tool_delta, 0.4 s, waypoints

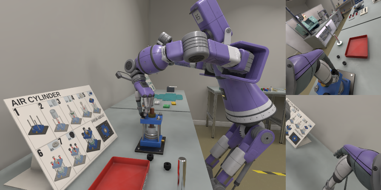R 36 12 1105, 0 100 0, -100 0 2, 96, tips 15 -12 123, 21 106 124, 4 106 125, -13 107 122. L 2 190 712, 0 100 0, -54 0 84, 9, tips 16 -30 124, 15 -63 125, 7 -45 63, -10 -43 56. Base. Camera 350, 0 16 99, 100 0 0

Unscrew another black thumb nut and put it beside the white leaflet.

R500500500 L500501500500500504491t500499500i500501500m500501501r500500500 B500500500
